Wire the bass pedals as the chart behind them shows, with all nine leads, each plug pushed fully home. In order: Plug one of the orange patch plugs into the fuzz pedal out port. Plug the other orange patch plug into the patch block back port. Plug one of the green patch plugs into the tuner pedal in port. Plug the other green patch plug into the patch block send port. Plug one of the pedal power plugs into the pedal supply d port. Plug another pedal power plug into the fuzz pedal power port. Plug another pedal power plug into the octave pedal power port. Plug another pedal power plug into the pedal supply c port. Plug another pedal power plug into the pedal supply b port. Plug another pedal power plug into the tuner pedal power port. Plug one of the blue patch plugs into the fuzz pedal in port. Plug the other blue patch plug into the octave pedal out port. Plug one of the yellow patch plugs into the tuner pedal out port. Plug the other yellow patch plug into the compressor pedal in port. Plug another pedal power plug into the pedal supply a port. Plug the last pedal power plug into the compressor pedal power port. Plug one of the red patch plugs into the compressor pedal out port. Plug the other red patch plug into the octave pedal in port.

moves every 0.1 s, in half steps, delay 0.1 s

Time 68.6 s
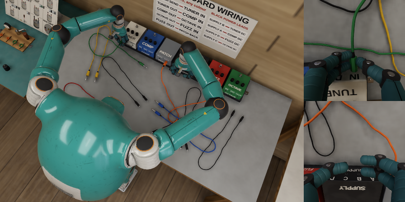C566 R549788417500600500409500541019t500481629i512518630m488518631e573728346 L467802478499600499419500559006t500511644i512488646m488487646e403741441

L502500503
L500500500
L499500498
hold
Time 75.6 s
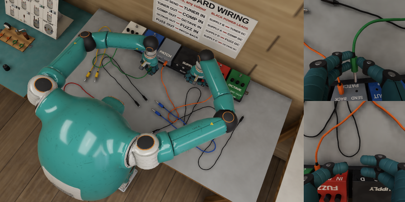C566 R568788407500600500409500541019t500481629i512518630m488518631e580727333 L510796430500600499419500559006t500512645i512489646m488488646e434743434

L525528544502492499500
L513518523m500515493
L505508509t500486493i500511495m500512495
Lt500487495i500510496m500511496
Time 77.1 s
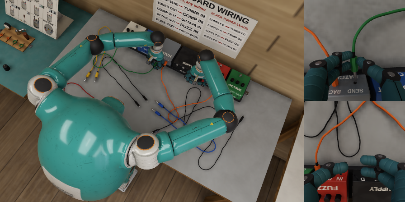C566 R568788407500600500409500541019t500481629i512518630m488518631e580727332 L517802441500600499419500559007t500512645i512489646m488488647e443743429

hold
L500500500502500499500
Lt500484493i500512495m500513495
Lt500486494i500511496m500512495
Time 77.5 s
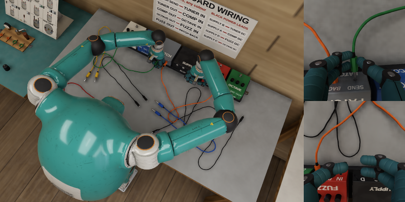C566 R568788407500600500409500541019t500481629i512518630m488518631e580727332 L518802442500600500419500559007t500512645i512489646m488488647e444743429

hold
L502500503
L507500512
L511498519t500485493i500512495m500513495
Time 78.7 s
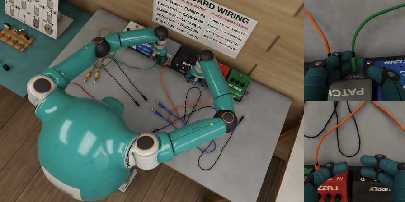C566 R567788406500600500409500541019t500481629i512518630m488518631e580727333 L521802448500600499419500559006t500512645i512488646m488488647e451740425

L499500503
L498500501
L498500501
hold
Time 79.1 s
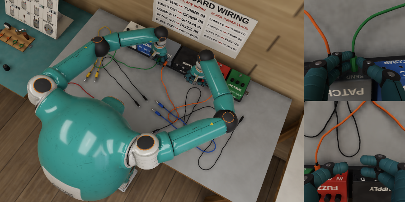C566 R568788407500600500409500541019t500481629i512518630m488518631e580727333 L521802448500600500419500559006t500512645i512489646m488488647e450741425

hold
R498502485501520502500 Lt500483491i500514494m500515493
R495504466501544502500 Lt500492496i500506497m500507496
R492508445500570500500e516490452 Lt500503500i500497500m500498499
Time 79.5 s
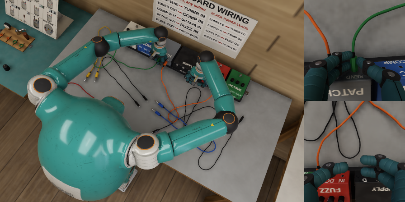C566 R567788404499600501414499550019t500481629i512518630m488518631e580727331 L521802448500600500419500559006t500511645i512489646m488488647e449741425

R489510431500590500500e517486440 Lt500508501i500493500m500494500
R487510425500600500500e516486431 Lt500509501i500492500m500494500
R488510422500604500500 L500498500i500493500m500494500
R487512420499604503500 L501486497t500503500i500497500m500498500
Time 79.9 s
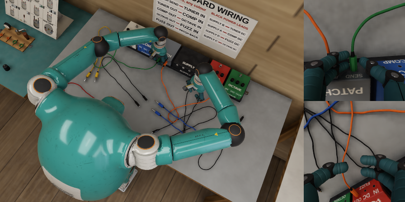C566 R565790390500600501463499593019t500481629i512518630m488518631e584725319 L521802448500600500419500559020t500519646i512482646m488482647e449740425

R487508420501606502500 L499464494
R485508421501606502500 L488446479t500499500i500501500
R484510419500606500500 L478442464
R487510420498606501500 L458454462
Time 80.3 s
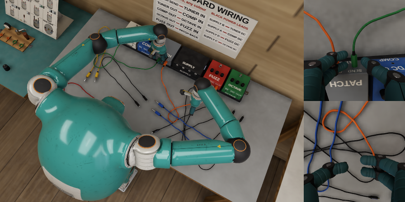C566 R562792372500600501539499592019t500481629i512518630m488518631e585722303 L519794445500600500419500559023t500520646i512480646m488481647e447738428

R488510422501604502500e490470434 L442472466
R487510420501604502500e486462430 L446488485
R485510421500606500500 L460498502
R489508424500602500500 L481496506498500501500
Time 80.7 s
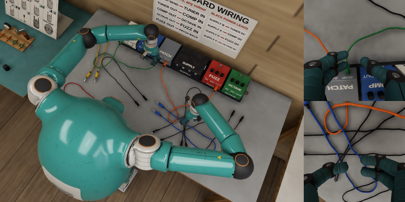C566 R559794355501600501592499538019t500481629i512518630m488518631e583716289 L509788440501600501419500559022t500520646i512481646m488481646e435738435

R488514426499596503500
R491508443501576502500
R494504460500554500500
R495502480500528500500 L498500501
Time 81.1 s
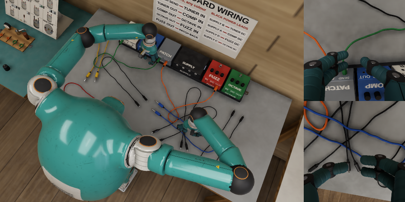C566 R557797341501600501597500476019t500481629i512518630m488518631e579709276 L507788440500600500419500559022t500520646i512481646m488481646e433737435

R499500494
hold
R500500500498500501500
hold
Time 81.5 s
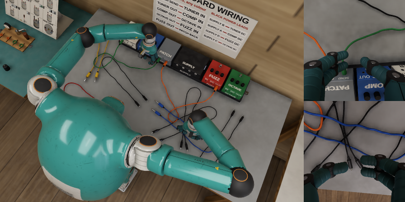C566 R556797339500600501595500469019t500481629i512518630m488518631e577707274 L507788440500600500419500559022t500520646i512481646m488481646e433737435

hold
B499500500
B491500500
B479500500
B471499499
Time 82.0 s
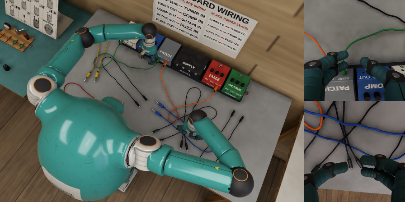C566 R556797339500600500595500469019t500481629i512518630m488518631e577708273 L507788440500600500419500559022t500520646i512481646m488481646e432737434

B474499499
L501498497 B487500500
hold
hold
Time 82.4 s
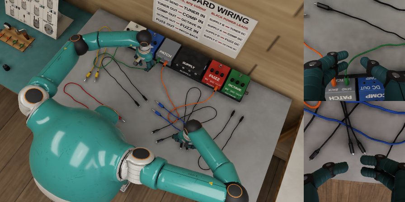C566 R550796328501600501595500468019t500481629i512518630m488518631e572708264 L502787429500600501419500559022t500520646i512481646m488481646e427737426

hold
hold
hold
hold
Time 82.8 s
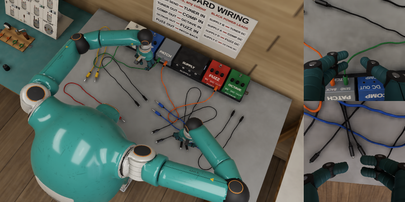C566 R551797330500600500595500469019t500481629i512518630m488518631e573708265 L502788431500600500419500559022t500520646i512481646m488481646e428737426

hold
hold
hold
R495504496500496500500
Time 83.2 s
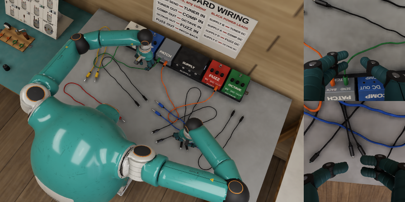C566 R551797330500600500595500468019t500481629i512518630m488518631e572708265 L502788431500600500419500559022t500520646i512481646m488481646e428737426

R492510491500494500500
R491514489500492500500
R491514489500492500500e500510496
R491516489500492500500e501518493
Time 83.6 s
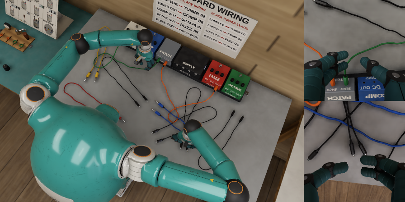C566 R550798329500600500596500472019t500481629i512518630m488518631e572708265 L502788431500600500419500559022t500520646i512481646m488481646e428737426

R490526487500492500500e502530492
R490534487500492500500e505536488
R490538487500492500500e505540493
R491544489500492500500e505548493
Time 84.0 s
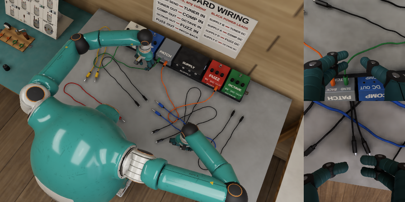C566 R548804326500600500598500478019t500481629i512518630m488518631e573714263 L502788431500600500419500559022t500520646i512481646m488481646e428737426

R494556494e507566496
R499556503
R504538511
R508516518
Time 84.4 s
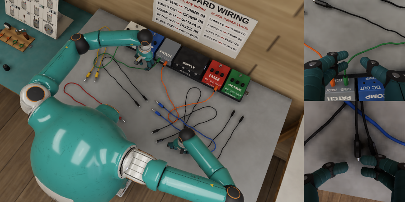C566 R547815325500600500598500481019t500481629i512518630m488518631e574726262 L502788431500600500419500559022t500520646i512481646m488481646e428738426

R511510524
R514510529i500503503
R514512529i500504504
R510512522i500506505
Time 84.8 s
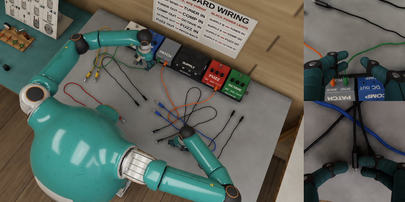C566 R549816329501600500598499481017t500481629i512514627m488518630e575732264 L502788431500600500419500559022t500520646i512481646m488481646e428738426

Ri500506506
Ri500507507
Ri500508507m500500501
R502514503i500509507
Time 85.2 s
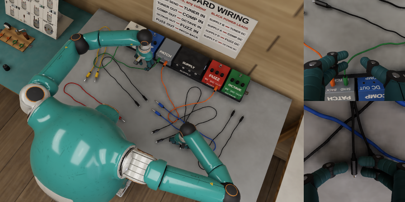C566 R550816332502600501598498481017t500481629i512514628m488518630e576735265 L502788431500600500419500559022t500520646i512481646m488481646e428738426

Ri500510507m500500501
Ri500510507
Ri500510507
Ri500510507
Ri500511507
Rm500499500 Lt500501500
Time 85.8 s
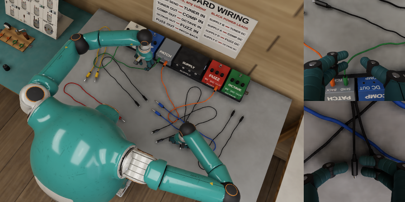C566 R549815332502600501598498481018t500481629i512516630m488518631e576735266 L502788431500600500419500559022t500520646i512481646m488481646e428738426

Lt500508503i500492503m500492503
Ri500511506 Lt500526505i500476505m500476505
Lt500541503i500457503m500462503
Lt500545498i500455498m500454498
Ri500510506 Lt500530495i500467495m500466495
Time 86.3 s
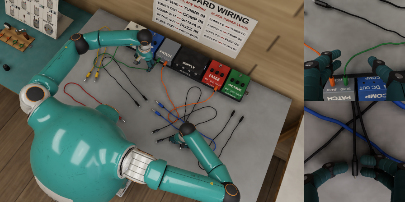C566 R549815332502600501598498481019t500481629i512517631m488517631e576735266 L502788431500600500419500559066t500543651i512459652m488460652e428738426

Lt500518495
Lt500508497
hold
R505510497i500510505 Lt500496500i500503500m500503500
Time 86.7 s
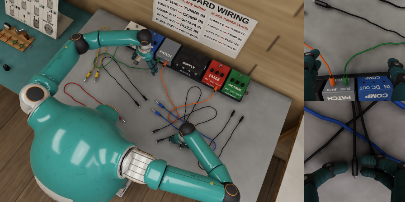C566 R549815332502600501598498481019t500481629i512517631m488517631e576735266 L502788431500600500419500559126t500574646i512427647m488427647e428738426

R505494497 Lt500487500i500512500m500512500
R505470497
R502438499i500503501 Lt500490499i500510499m500510499
R499418498499502503500i500494496 Lt500493499i500510499m500510499
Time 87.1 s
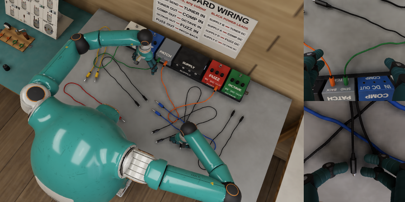C566 R550813332501600500598499481023t500481629i512526636m488517631e576732265 L502788431500600500419500559111t500565646i512437647m488437647e428738426

R497432490497504504500i500492495 Lt500494500i500511500m500511500
R497458483498504505500i500493496 Lt500495500i500512500m500512500
R501482486498504505500 Lt500494500i500512498m500513498
Lt500493500i500512494m500512494
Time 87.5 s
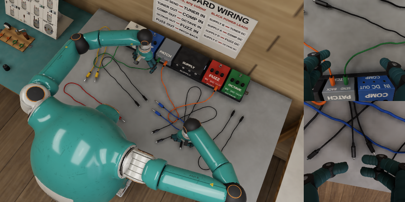C566 R550799330499600500598501479020t500481629i512519632m488517631e574716263 L502788431500600500419500559091t500557646i512449647m488449647e428737426

Lt500492500i500513488m500513488
Lt500491499i500512486m500512486
Lt500491495i500511490m500511490
Lt500491492i500510495m500510495
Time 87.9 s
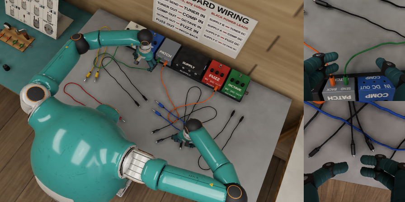C566 R550798329498600499598502478019t500481629i512518631m488517631e573714263 L502788431500600500419500559065t500548645i512466636m488466636e428738426

Lt500490488i500510498m500509498
Lt500488488m500507499
Lt500490492i500505500m500505500
Lt500492496i500505500m500505500
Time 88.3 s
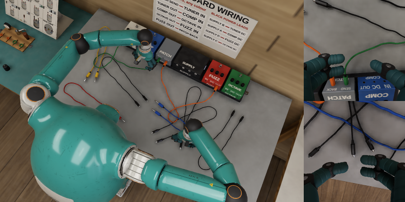C566 R550798329498600499598502478019t500481629i512518631m488517631e573714263 L502788431500600500419500559040t500534633i512477630m488477630e428737426

Lt500494499m500504500
Lt500495500
Lt500493500
hold
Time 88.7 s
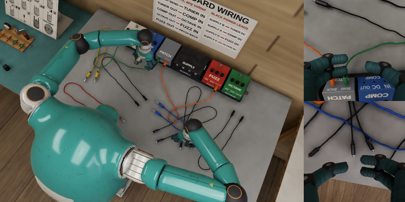C566 R550798329498600499598502478019t500481629i512518631m488517631e573714263 L502788431500600500419500559027t500526629i512482630m488482630e428738426

Lt500495500
R498508497 Lt500499499i500502499m500502499
R497524490501500497500 Lt500499500i500500501m500501500
R496544489 Lt500499499i500502500m500502500
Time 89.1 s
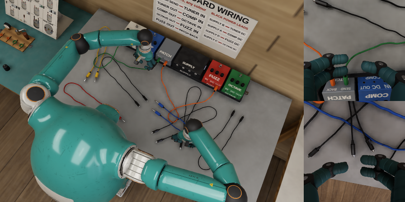C566 R550799329498600499598502478019t500481629i512518631m488517631e573714263 L502788431500600500419500559020t500520629i512482630m488482630e428738426

R497562490501500497500 Lt500499501i500499501m500499501
R499568494
R499558498 Li500499500
R500542504
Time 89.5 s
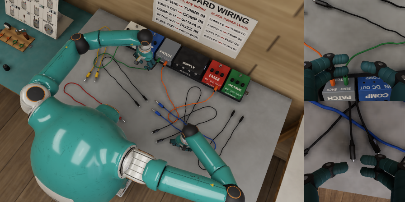C566 R549811327499600500598501478019t500481629i512518631m488517631e574724263 L502788431500600500419500559019t500519630i512483631m488483631e428738426

R501524513
R503512521
R504506523
R502506520m500501500
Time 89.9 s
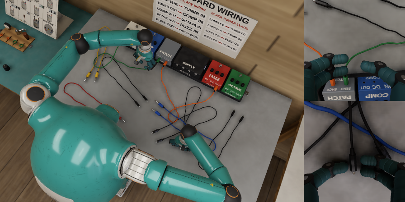C566 R549817330500600500598500478018t500481629i512517630m488517630e575733264 L502788431500600500419500559020t500519630i512482631m488482631e428737426

R502506512
Ri500501501m500502501
R501506502
Rt500499502
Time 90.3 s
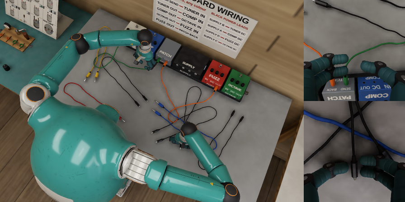C566 R549817332500600500598500478017t500482628i512517630m488517630e576736266 L502788431500600500419500559020t500519630i512482631m488482631e428738426

R501506502i500502502m500502502
R505508504500502500500t500498502
R505510504m500503502
R505510504500502500500
Rt500498502i500503502
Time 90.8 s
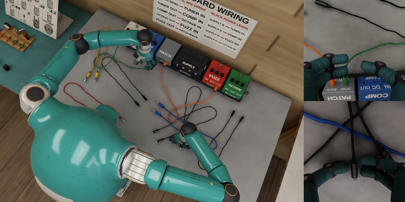C566 R550817332500600500597500477017t500482628i512517630m488517630e576736266 L502788431500600500419500559020t500519630i512482631m488482631e428738426

Rt500497503
Ri500504503m500504503
Rt500503502i500497502m500497502
Rt500504501i500496501m500496501
hold
R501512502500500500500t500503501i500495501m500495501
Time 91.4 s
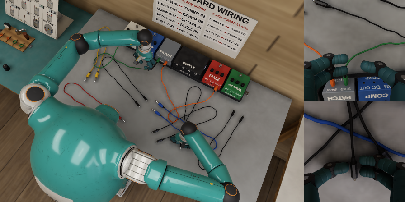C566 R550817333500600500597500477013t500484629i512515630m488515630e576736266 L502788431500600500419500559020t500519630i512482631m488482631e428738426

Rt500502501i500496501m500496501
Rt500502501i500496501m500496501
Rt500499500i500500501m500500501
Rt500501499i500498499m500498499
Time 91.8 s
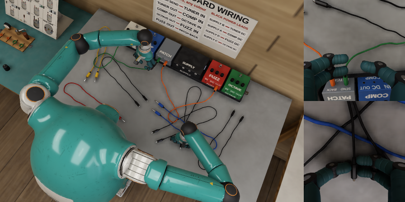C566 R550817333501600500597499477007t500486629i512511630m488511630e576737266 L502788431500600500419500559020t500519630i512482631m488482631e428738426

Rt500504498i500496498m500496498
Rt500506497
R499500498t500506498i500496499m500496499
R499484498
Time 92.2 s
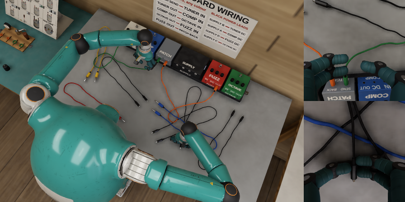C566 R550817333501600500597499477006t500487627i512510629m488510629e576737266 L502788431500600500419500559020t500519630i512482631m488482631e428738426

R498456501i500495499m500495499
R499426503500498500500
R501422513500480500500
R505438536500446500500t500506497i500494497m500494497
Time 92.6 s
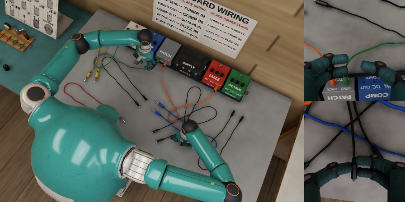C566 R550808333500600500597500477005t500487628i512510630m488510630e576730266 L502788431500600500419500559020t500519630i512482631m488482631e428737426

R508462555498418501500
R511484565498406501500e514546557
R511498568498402501500e512546562
R511500568500400500500
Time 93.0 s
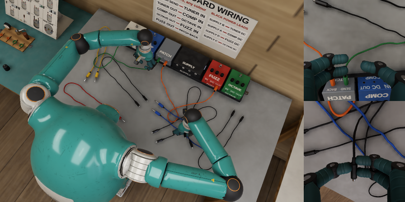C566 R552799343500600500596500530005t500487628i512509630m488510630e578733273 L502788431500600500419500559020t500519630i512482631m488482631e428737426

R508502567500400500500
R511500568500400500500
R511502568499400498500
R511502568499400498500
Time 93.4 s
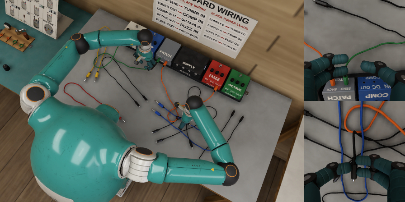C566 R554799358499600500551500586005t500487628i512509630m488510630e579741287 L502788431500600500419500559020t500519630i512482631m488482631e428737426

R509500573500400500500
R512500578500400500500
R513500584500402500500
R514502593500404500500
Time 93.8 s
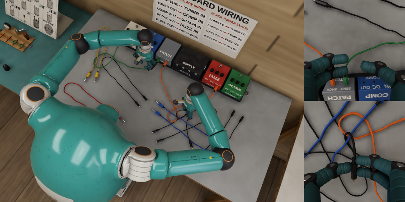C566 R556799374500600500479500598005t500487628i512509630m488510630e578745302 L502788431500600500419500559020t500519630i512482631m488482631e428737426

R513500601500410500500
R514500602502422499500
R517506599502436499500
R520518588502452499500
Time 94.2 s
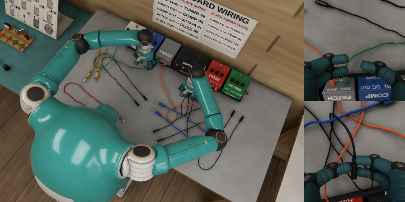C566 R559799395500600499424500565005t500487628i512509630m488510630e573746322 L502788431500600500419500559020t500519630i512482631m488482631e428737426

R520526572502468499500
R518528547502484499500
R512522525
R507512508
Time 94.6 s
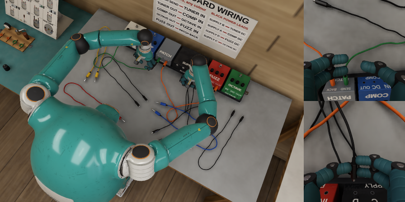C566 R563804410499600499410500543005t500487628i512509630m488510630e566746336 L502788431500600500419500559020t500519630i512482631m488482631e428737426

R503504501
hold
hold
R505502513502500499500
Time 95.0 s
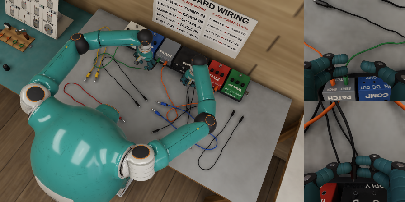C566 R564805411500600500410500543005t500487628i512509630m488510630e565747336 L502788431500600500419500559020t500519630i512482631m488482631e428737426

R512504525503500498500
R514506533503500498500
R514504533503498498500
R511502528
